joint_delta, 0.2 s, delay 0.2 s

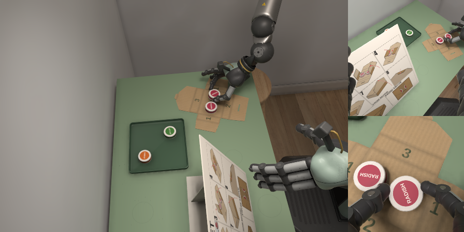R joints 84 53 -118 122 -26 -50 -151, 546 -186 31, 65 12 -75, 22 -98 4, 37, tips 0 -29 145, 23 87 140, 0 26 146, -23 87 140. L joints 98 95 -65 139 -57 17 -163, 456 252 380, 58 -55 -61, -70 -72 -1, 126, tips 0 76 145, 23 -74 147, 0 -74 147, -23 -74 147. Torso joints 779. Camera 642 550 955, 5 -57 -82, -100 0 -6

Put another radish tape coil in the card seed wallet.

R493498495493519500485498i500501500m500500500r500500500
